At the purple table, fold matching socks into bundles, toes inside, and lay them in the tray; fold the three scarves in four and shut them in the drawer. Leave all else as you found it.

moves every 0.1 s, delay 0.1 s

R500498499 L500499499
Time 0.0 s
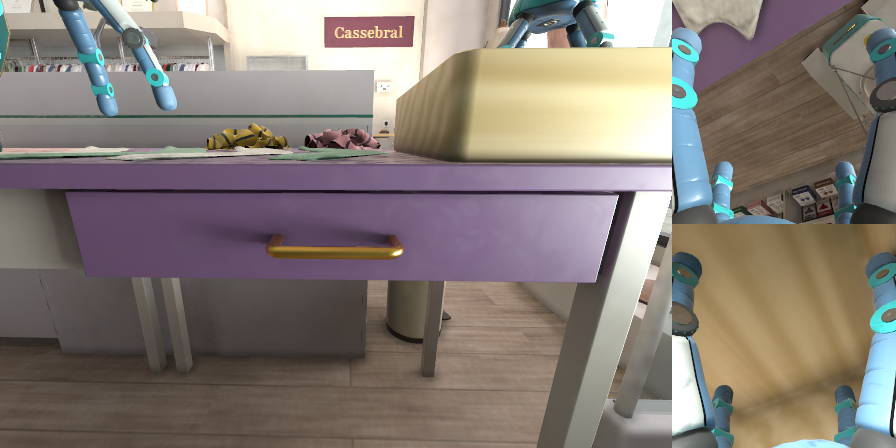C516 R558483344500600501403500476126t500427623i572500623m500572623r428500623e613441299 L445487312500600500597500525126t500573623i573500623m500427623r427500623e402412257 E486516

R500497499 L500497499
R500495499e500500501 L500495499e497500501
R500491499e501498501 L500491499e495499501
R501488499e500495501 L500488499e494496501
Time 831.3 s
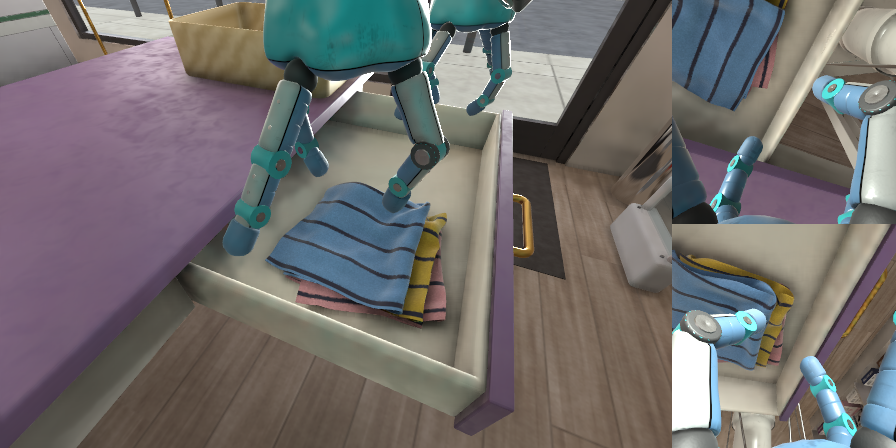C545 R535533344506600494561492421040t500474623i596500609m500527623r404500609e591476308 L499527294506600496574493433057t500536623i596500608m500466623r407500611e426479291 E492545

R523498495503518501500 L461483497503505504500r497500497
R522497495503518501500 L463484498502504504500
R520498494502519502500e523496489 L466486500502504502500
R517498493501519503500 L468488501501504501500
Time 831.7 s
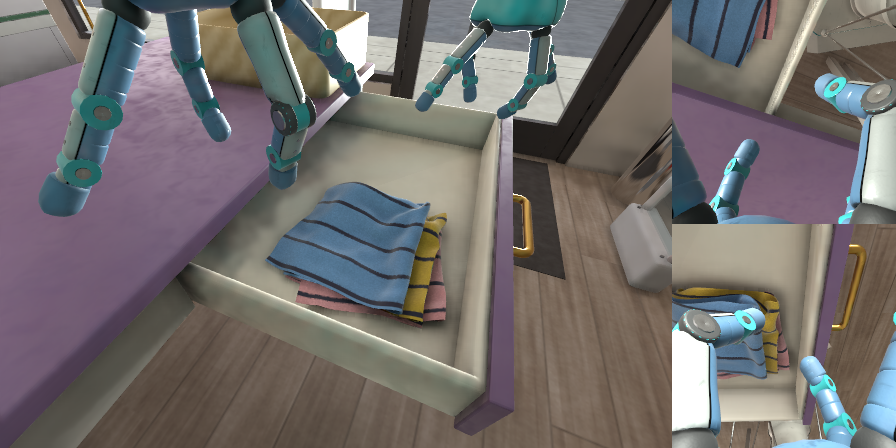C545 R545533342502600497536497407040t500473623i596500609m500527623r404500608e603476303 L482520294501600500569499428060t500537623i596500608m500463623r406500610e411473290 E492545

R514499493500518503500 L470489501500504501500r498500498
R514499493500518504500 L470489502499504501500
R514499493500518504500 L470490502499504500500r498500498
R514498493501518504500 L471490502500504500500
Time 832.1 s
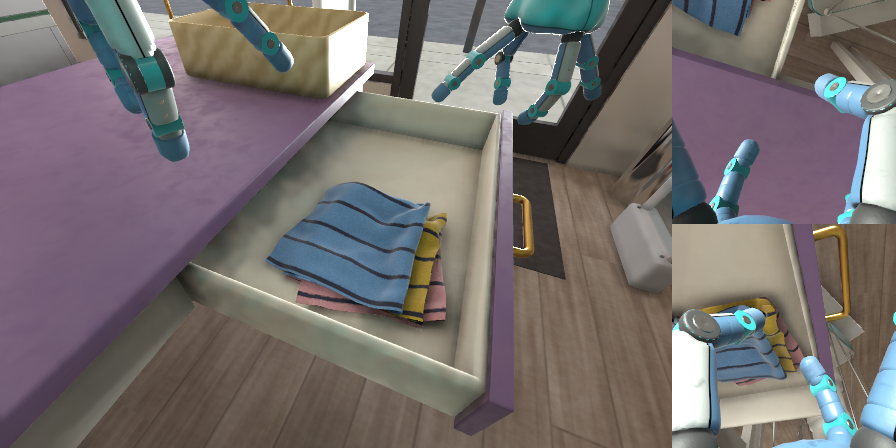C545 R552533339496600498509499400040t500473623i596500609m500527623r404500608e611475298 L469516295500600500564500424060t500537623i596500608m500463623r407500611e398469285 E492545

R514498492501519503500 L470490502500504501500r498500498
R514499492500519503500 L470489502500504501500r498500498
R514499493500518504500 L471489502500504500500
R514498493500518504500 L471490502500504500500r498500498
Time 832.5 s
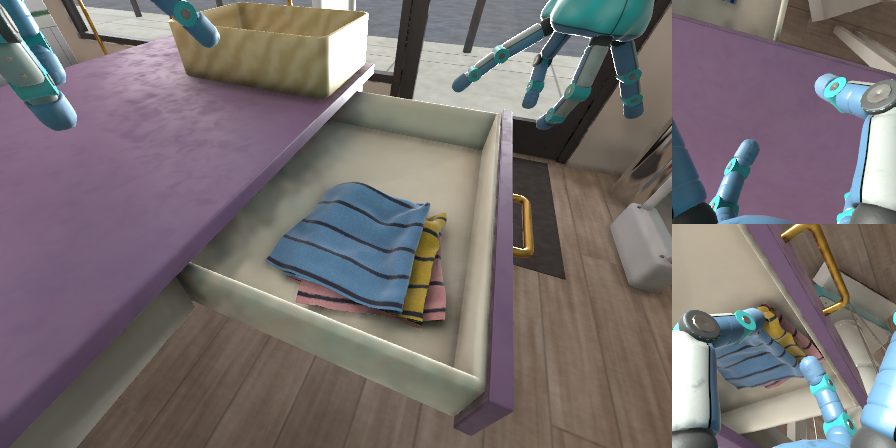C545 R558533336491600501480499402040t500473623i596500609m500527623r404500608e619475293 L455512296500600500559500420060t500537623i596500608m500463623r408500612e387466279 E492545

R514499493500518504500 L471490501500504500500r498500498
R514499493500518504500 L471490501500504500500
R513500493500518504500 L473490502500504501500
R512501493499518504500 L477491502500503501500r496500497
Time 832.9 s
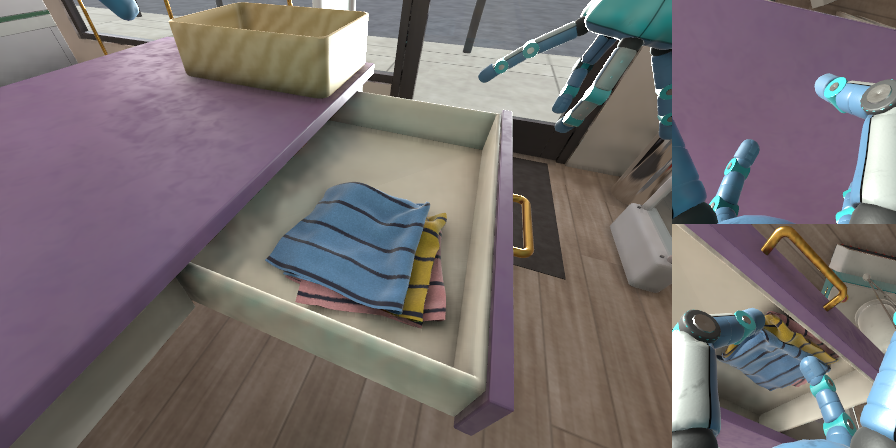C545 R564533334485599505454497411040t500473623i596500609m500527623r404500608e626473286 L442508297500600500554500416060t500537623i596500608m500463623r410500614e376464271 E492545

R509505494497517506500 L487495501500502500500
R506509495496516508500
R505510496495516509500 L500499499r497500497
R506510496495516510500 Lr497500497
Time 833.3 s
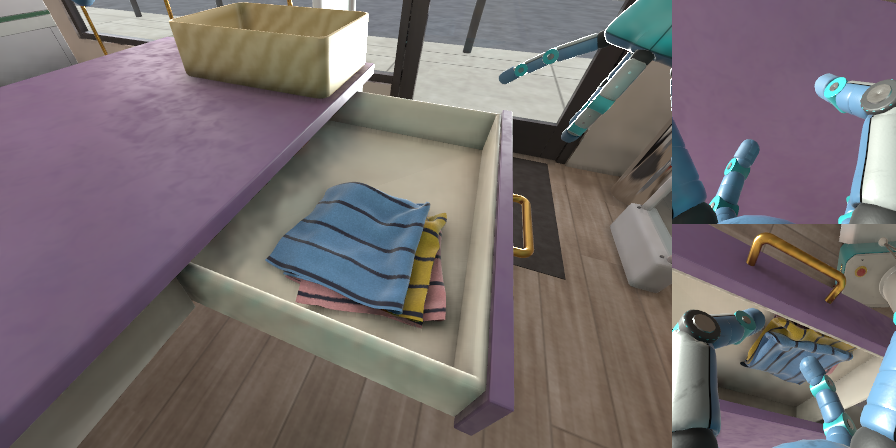C545 R567536331476597505433487426040t500473623i596500609m500527623r404500608e631474280 L438507298500600500552500415060t500537623i596500608m500463623r407500611e372462267 E492545

R505510495495515509500 Lr497500497
R505511495495515509500
R506511496495516509500
R506511495495516509500
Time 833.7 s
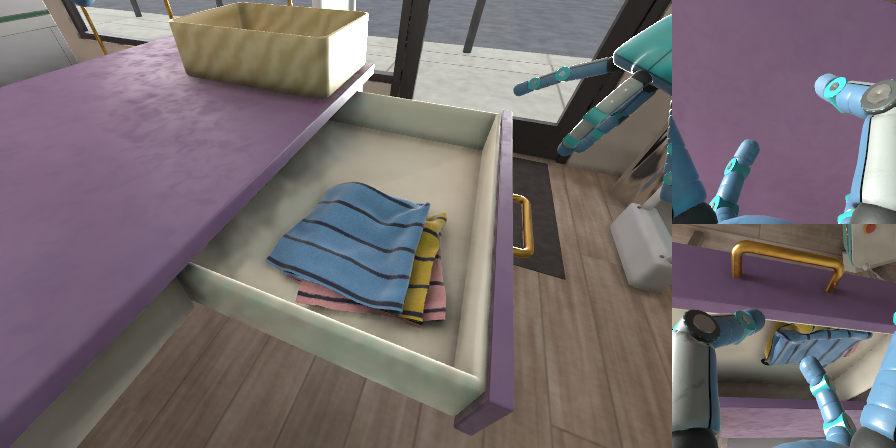C545 R569541330464593504421472446040t500473623i596500609m500527623r404500608e635476274 L438507297500600500552500415060t500537623i596500608m500463623r407500611e372462267 E492545

R505510495495516509500
R505510495495516509500
R505511495495515509500e506502488
R505511495495515510500e505502489
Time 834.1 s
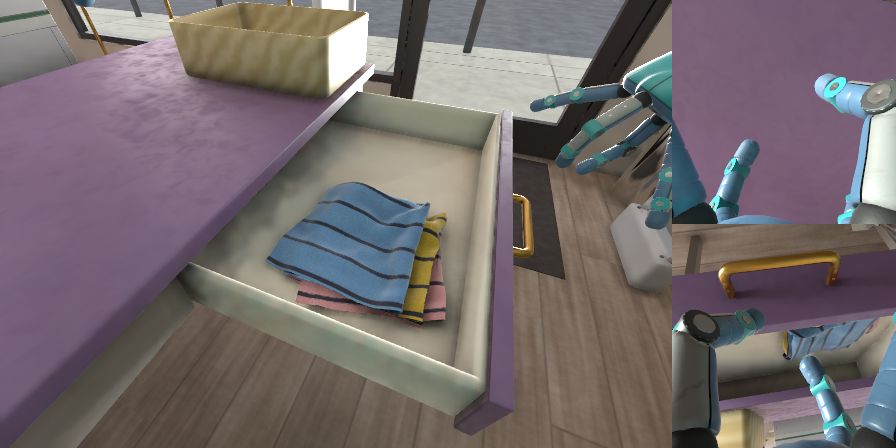C545 R571546328453588508415457469040t500473623i596500609m500527623r404500608e637477269 L438507297500600500552500415060t500537623i596500608m500463623r407500611e372462267 E492545

R505510496495516509500
R505510495495516509500
R505511495495516509500
R505511495495515509500
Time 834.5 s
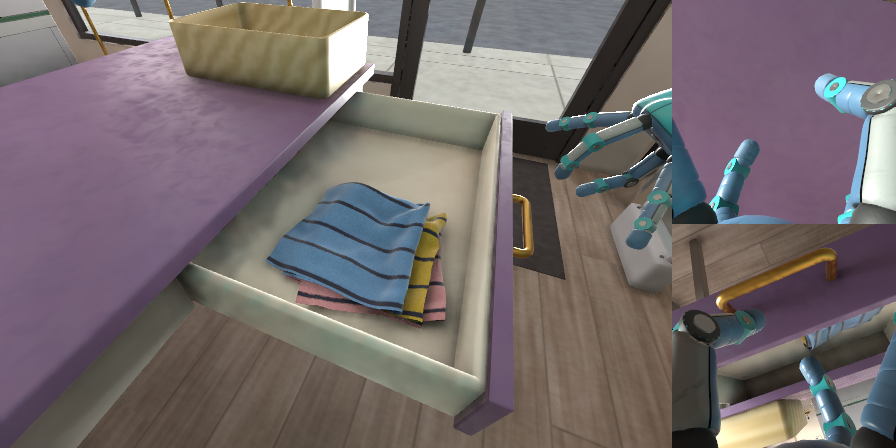C545 R573552326443581514418443493040t500473623i596500609m500527623r404500608e640479264 L438507297500600500552500415060t500537623i596500608m500463623r407500611e372462267 E492545

R505511495495515509500
R505510495495516509500
R505511495495516509500
R504510495496515509500
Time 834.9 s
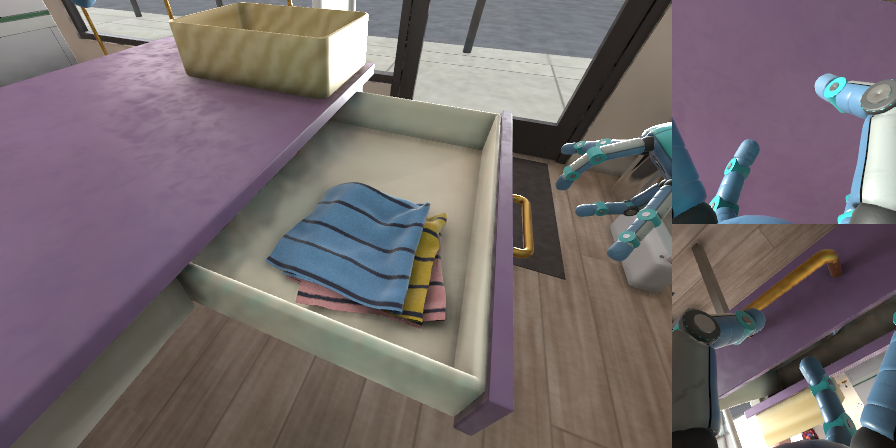C545 R576557324437574522428433517040t500473623i596500609m500527623r404500608e641482258 L438507297500600500552500415060t500537623i596500608m500463623r407500611e372462267 E492545

R503506497497509506500
hold
hold
hold
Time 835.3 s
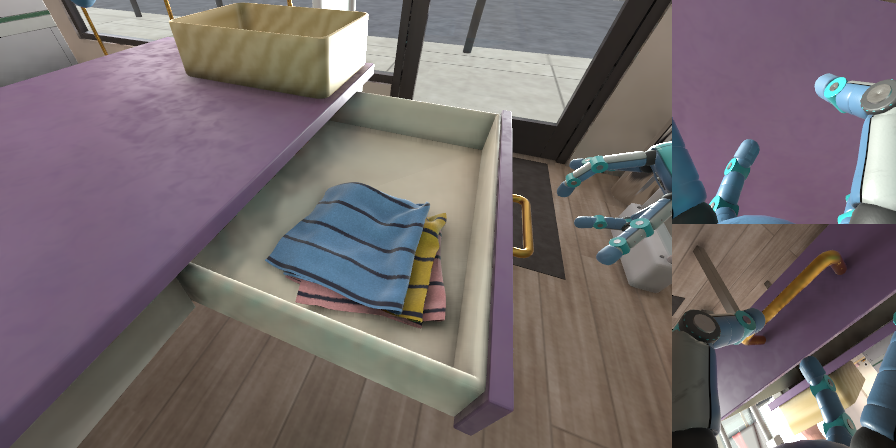C545 R577559323434571526435429527040t500473623i596500609m500527623r404500608e642485255 L438507297500600500552500415060t500537623i596500608m500463623r407500611e372462267 E492545

hold
R495506501
R491513503
R491515504
R492514503
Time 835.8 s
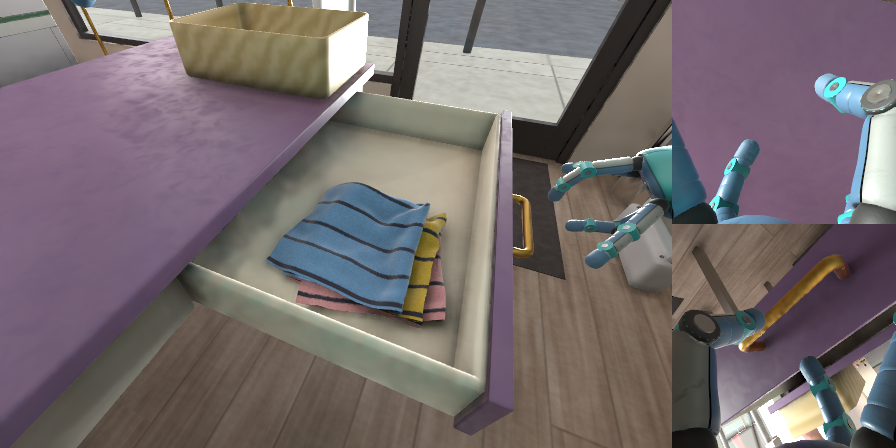C545 R574562324434571526435429527040t500473623i596500609m500527623r404500608e640488256 L438507297500600500552500415060t500537623i596500608m500463623r407500611e372462267 E492545

R492510502
R493507502e496504507
R494506502
R494506502
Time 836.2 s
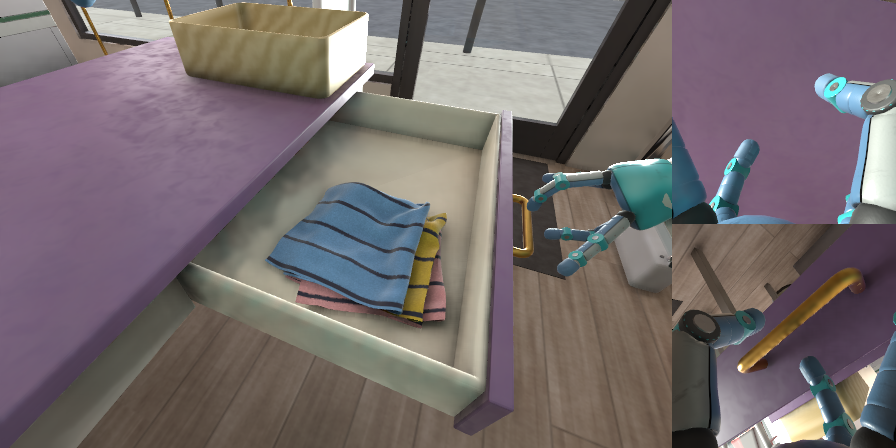C545 R571568325434571526435429527040t500473623i596500609m500527623r404500608e638492258 L438507297500600500552500415060t500537623i596500608m500463623r407500611e372462267 E492545

R494506502
R494505502
R496502501
hold
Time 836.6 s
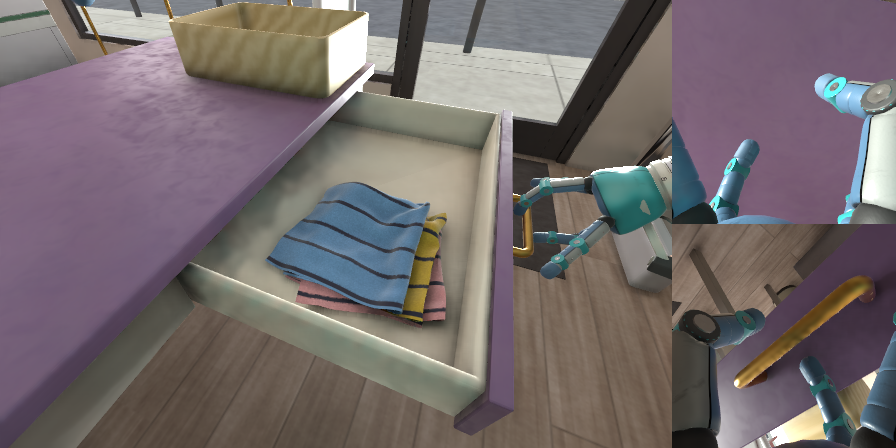C545 R568571327434571526435429527040t500473623i596500609m500527623r404500608e636495260 L438507297500600500552500415060t500537623i596500608m500463623r407500611e372462267 E492545

hold
R500499500t500504500m500496500
R499500500t500505500m500495500
Rt500505500m500495500
Rt500505500m500495500
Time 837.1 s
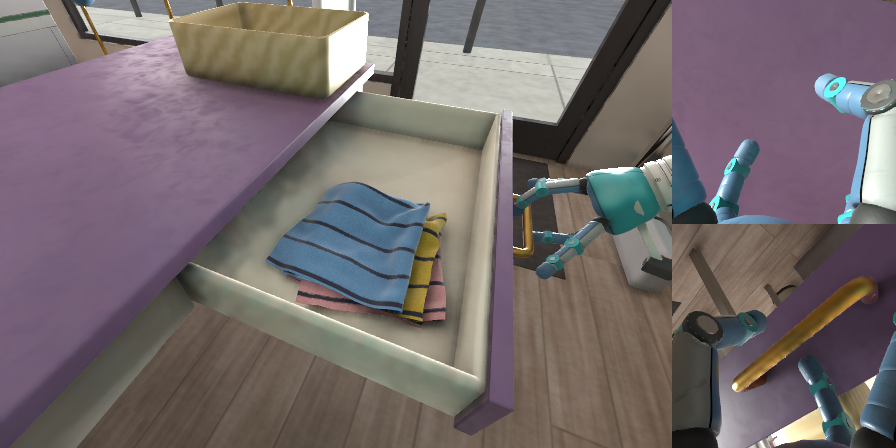C545 R568571327434571526435429527035t500476623i596500609m500524623r404500608e636495261 L438507297500600500552500415060t500537623i596500608m500463623r407500611e372462267 E492545

Rt500505500m500495500
Rt500505500m500495500
Rt500505500m500495500
Rt500505500m500495500
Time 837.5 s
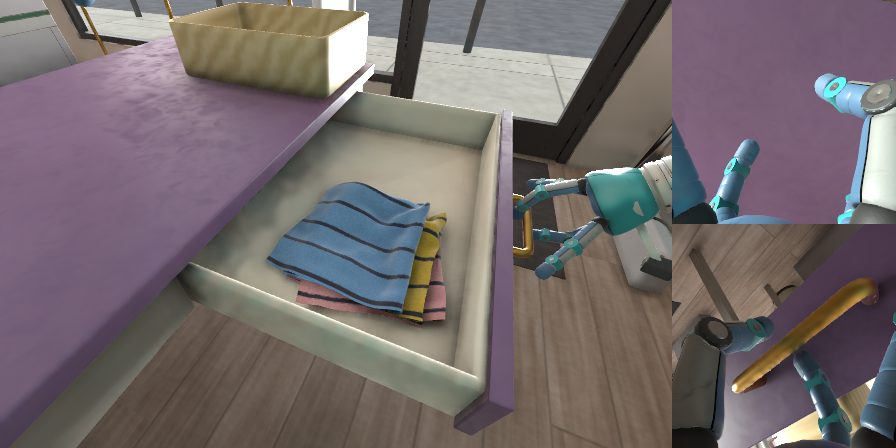C545 R568571327434571526435429527023t500482623i596500609m500519623r404500608e636495261 L438507297500600500552500415060t500537623i596500608m500463623r407500611e372462267 E492545

Rt500505500m500495500
Rt500505500m500495500
Rt500505500m500494500
Rt500505500m500494500
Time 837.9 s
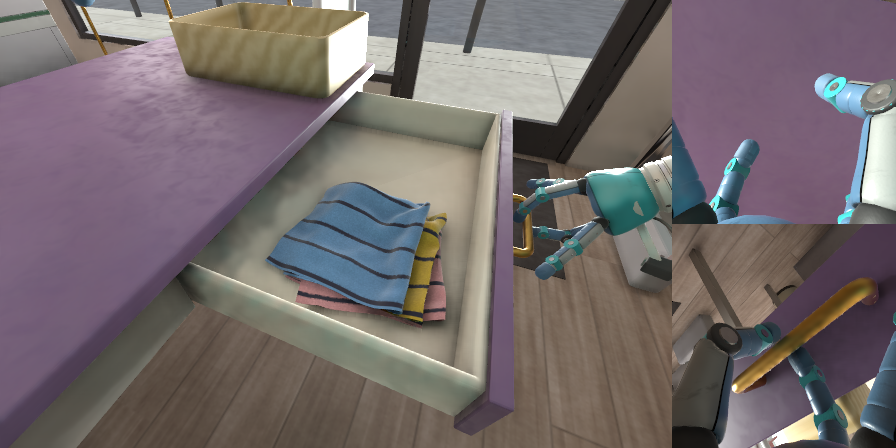C545 R568571327434571526435429527012t500488623i596500609m500513623r404500608e636495261 L438507297500600500552500415060t500537623i596500608m500463623r407500611e372462267 E492545

Rt500500499m500494500
Rt500505497m500493496
Rt500511493i496500503m500484489r502500502
Rt500517490i495500504m500477483r504500503
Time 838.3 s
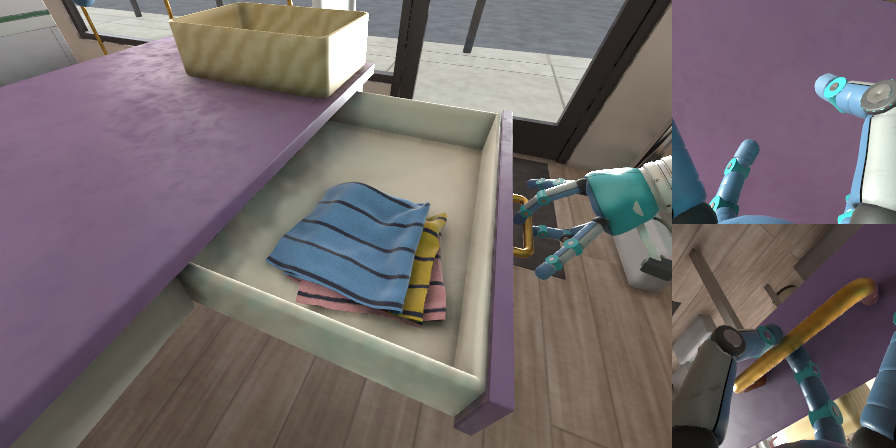C545 R568571327434571526435429527007t500490623i596500609m500510624r404500608e636495261 L438507297500600500552500415060t500537623i596500608m500463623r407500611e372462267 E492545

R500498500t500517489i495500504m500477483r505500504
R498498501i495500504m500477484r505500504
R494497502i495500504r505500504
R492497503t500516490i494500504m500480486r505500504
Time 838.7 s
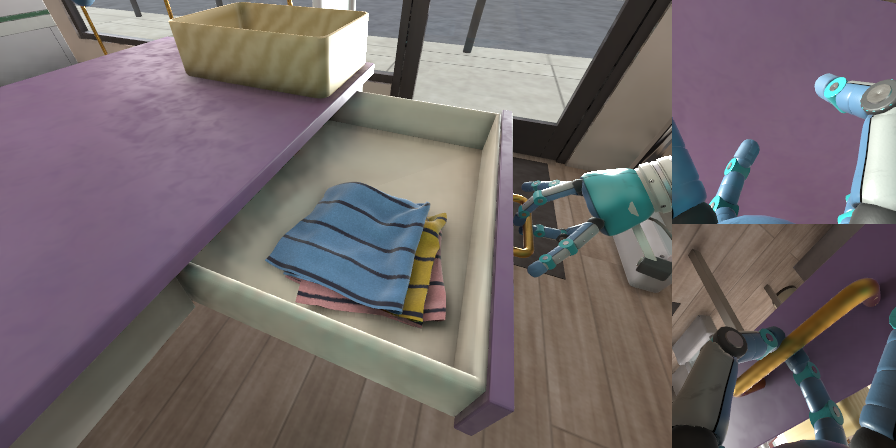C545 R567572327434571526435429527001t500492622i590500613m500506621r409500613e635496261 L438507297500600500552500415060t500537623i596500608m500463623r407500611e372462267 E492545

R490496504501500500500t500516490i494500504m500484489r506500504 L500498499
R484495507i494500504m500486489r506500504
R476494509i494500503r506500503
R471493512i494500503r506500503
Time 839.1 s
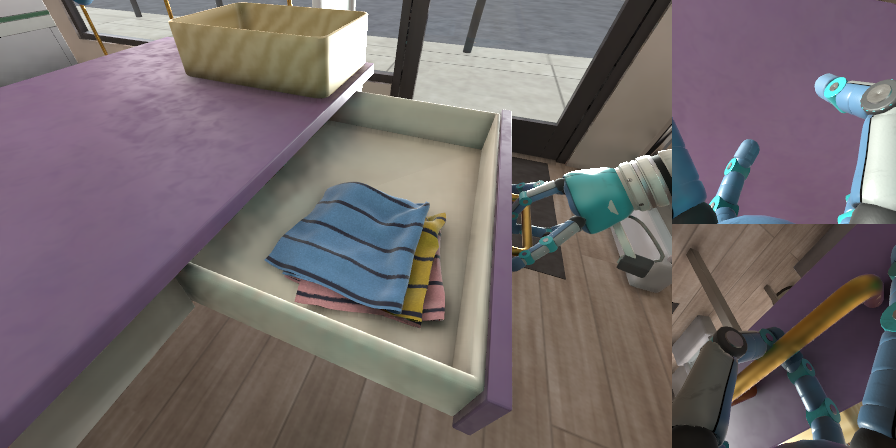C545 R562573329435571526434430527000t500492622i584500618m500500618r416500617e633497264 L438506297500600500552500415060t500537623i596500608m500463623r407500611e372462267 E492545

R471493512t500516490m500489491r506500503
R471493512i495500502
R471493512i496500502r504500502
R471493512r504500502
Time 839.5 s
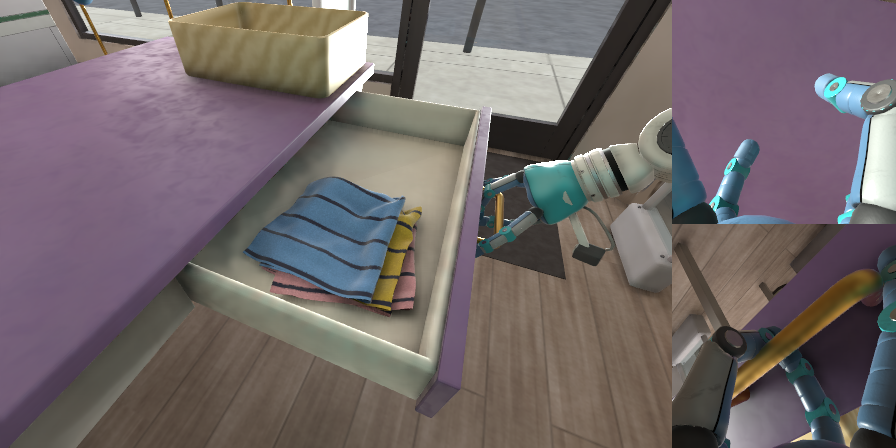C545 R551573334434571527435429527000t500492622i577500621m500499617r422500620e628499271 L438506297500600500552500415060t500537623i596500608m500463623r407500611e372462267 E492545

R471493512
R471493512
R471493512e482500520
R471493512e482500520
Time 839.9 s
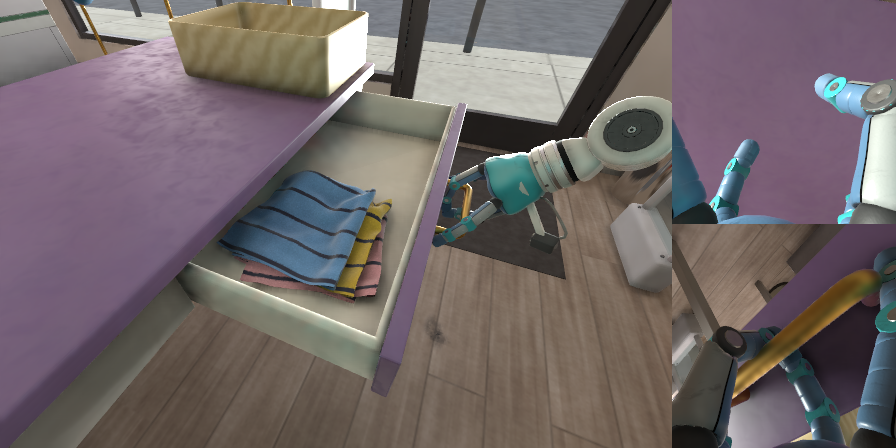C545 R540573338434570527435429527000t500492622i576500621m500499617r425500622e621502277 L438506297500600500552500415060t500537623i596500608m500463623r407500611e372462267 E492545

R471493512e481503517
R471493512
R471493512
R470493511
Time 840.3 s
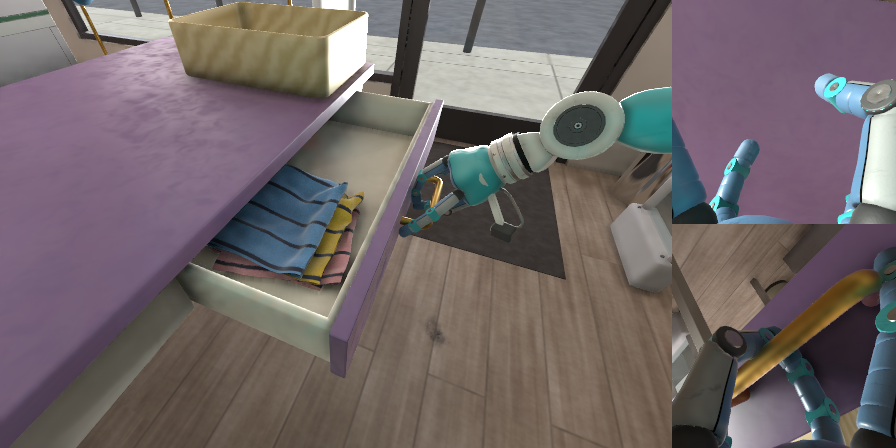C545 R529573343434570527435429527000t500492622i576500621m500499617r425500622e614504284 L438506297500600500552500415060t500537623i596500608m500463623r407500611e372462267 E492545

R470493512
R470493511500500499500
R471493511
R471493511
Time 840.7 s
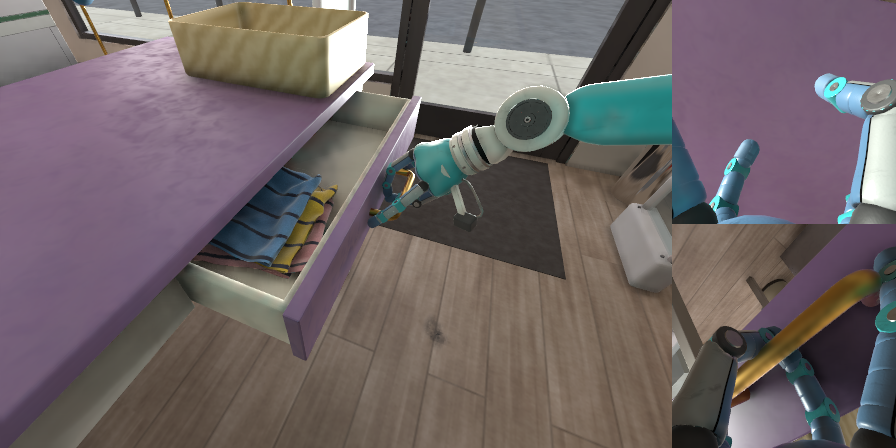C545 R518573347435571526435430527000t500492622i576500621m500499617r425500622e605506289 L438506297500600500552500415060t500537623i596500608m500463623r407500611e372462267 E492545

R471493511
R471492511
R473492510
R477492508
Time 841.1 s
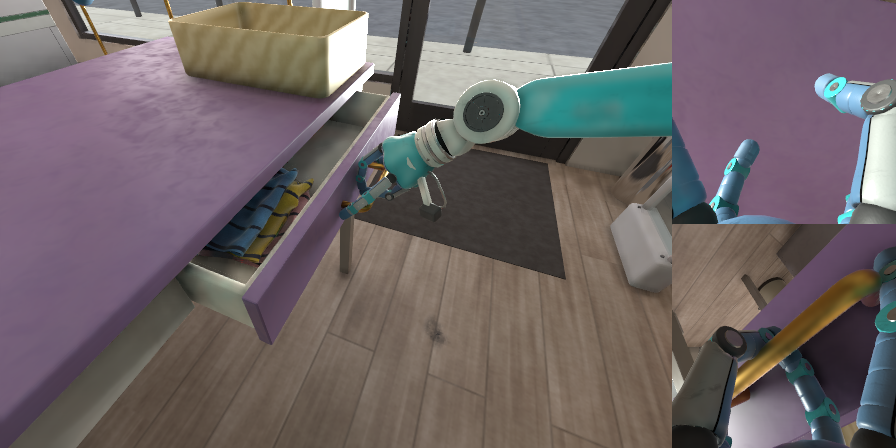C545 R508573352435571526435430528000t500491622i576500621m500499617r425500622e595507293 L438506297500600500552500415060t500537623i596500608m500463623r407500611e372462267 E492545

R480492507
R482492506
R482492506
R483492506
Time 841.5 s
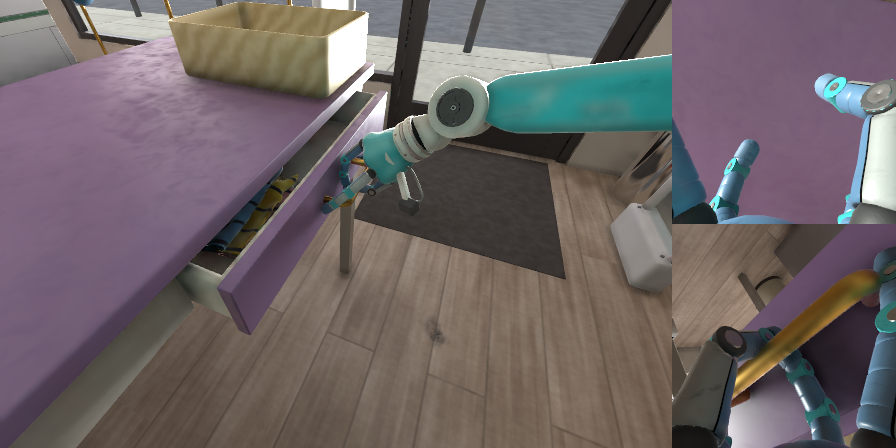C545 R502573354435571526434430528000t500491622i576500621m500499617r425500622e588508295 L438506297500600500552500415060t500537623i596500608m500463623r407500611e372462267 E492545

R484492505
R488492503
hold
hold
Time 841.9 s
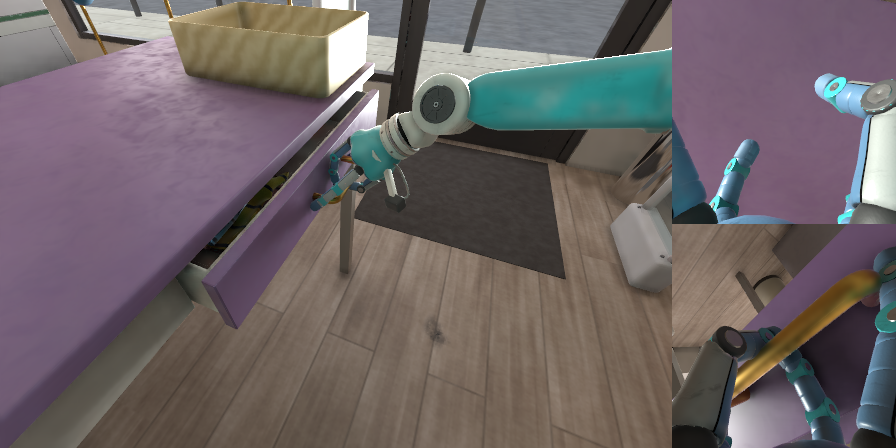C545 R498573356435571527435430528000t500492622i576500621m500499617r425500622e583508296 L438506297500600500552500415060t500537623i596500608m500463623r407500611e372462266 E492545

hold
E507500
E526500
E550500
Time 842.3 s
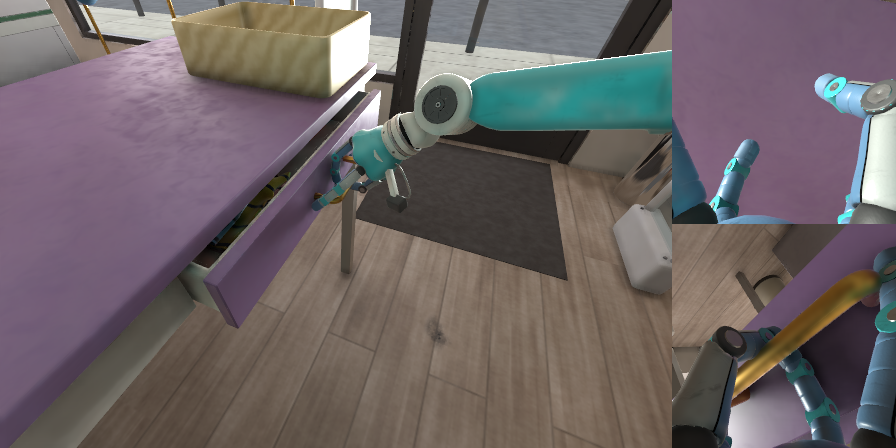C545 R500573356435571528435430529000t500492622i576500621m500499617r425500622e584508295 L439506298500600500551500414060t500537623i596500608m500463623r407500611e373462269 E493545

E562500
E554500
R495492501
hold
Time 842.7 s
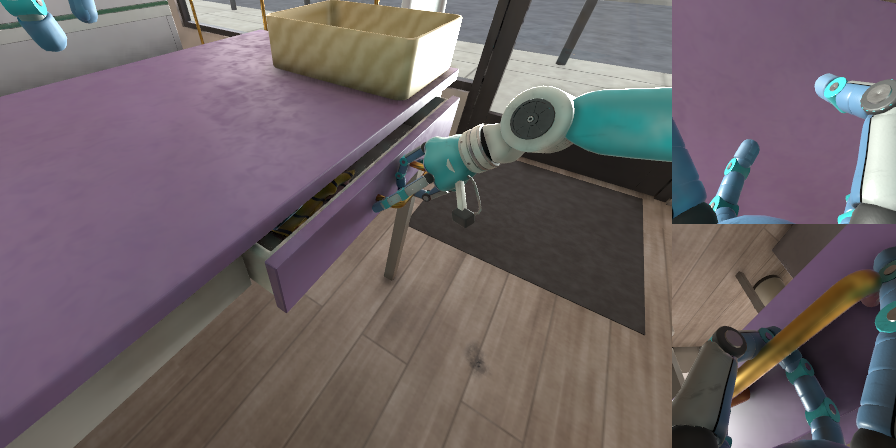C545 R529573352443571542443430543000t500492622i576500621m500499617r425500622e596508273 L456506310500600500529500404060t500537623i596500608m500463623r407500611e385462297 E506545

hold
Rt500516490m500490491
Rt500515490
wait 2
R492493504501500501500
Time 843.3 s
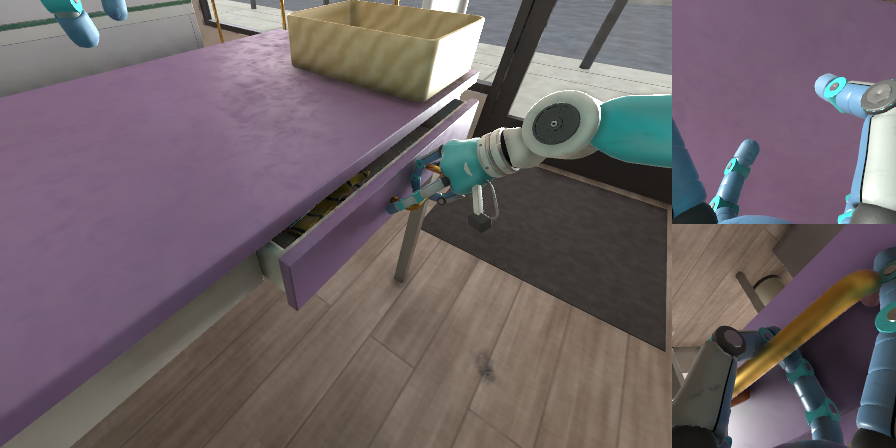C545 R532573351445571544445430545000t500491622i576500621m500499617r425500622e597508270 L458506312500600500526500404060t500537623i596500608m500463623r407500611e387462300 E508545

R489493507
R487493509502500501500m500490492
R487493509502500501500t500516490
R488493508502500502500
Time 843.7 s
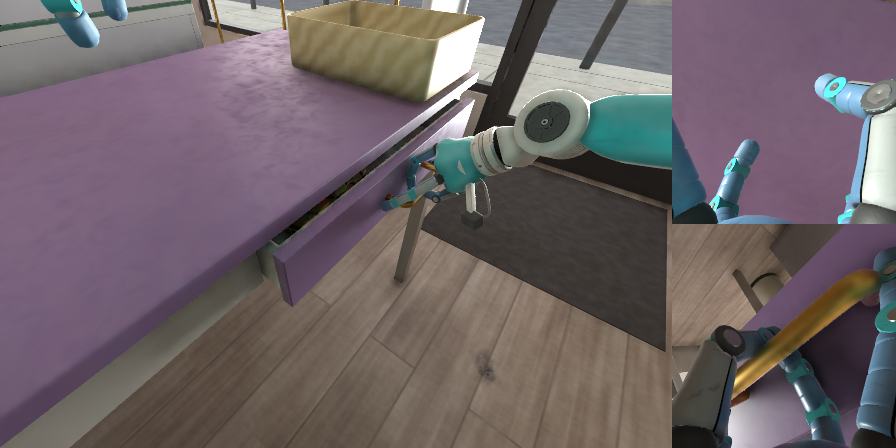C545 R530573353444570545446428544000t500491622i576500621m500498617r425500622e594509271 L458506312500600500526500404060t500537623i596500608m500463623r407500611e387462300 E508545

R488493508m500489492
R488493508501500501500
R488493508501499501500
R491493505t500517490
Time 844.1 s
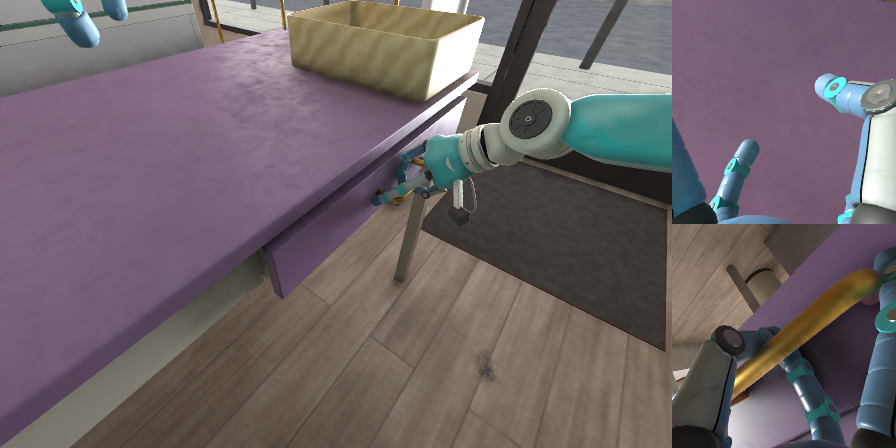C545 R526573356443568546447427543000t500491622i576500621m500498617r425500622e590510273 L458506312500600500526500404060t500537623i596500608m500463623r407500611e387462300 E508545

R494493503501500501500
hold
R496493501501500500500
hold
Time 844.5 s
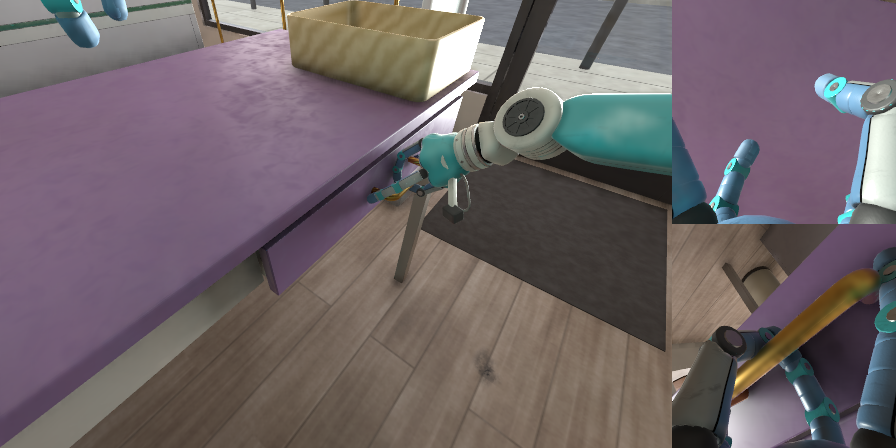C545 R525573357442567546448426542000t500491622i576500621m500498617r425500622e588510273 L458506312500600500526500404060t500537623i596500608m500463623r407500611e387462300 E508545

hold
R494494503
R493494504
hold
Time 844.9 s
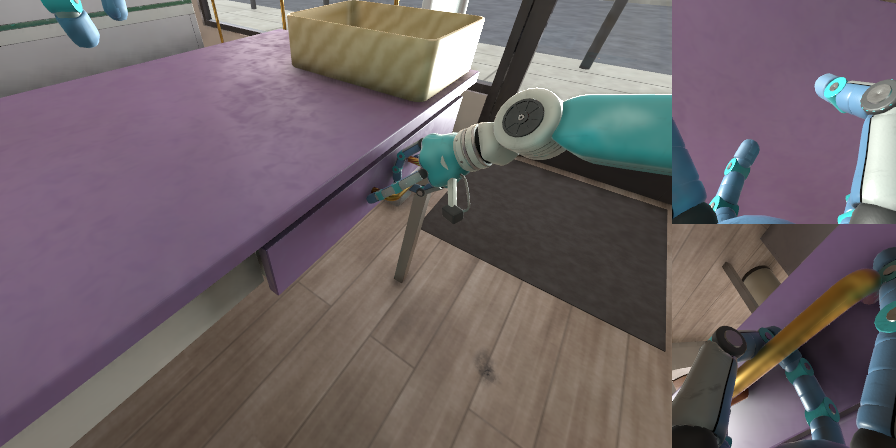C545 R525573357442567546448426542000t500491622i576500621m500498617r425500622e588510273 L458506312500600500526500404060t500537623i596500608m500463623r407500611e387462300 E508545

R495493502
hold
hold
R494493503
R493493504
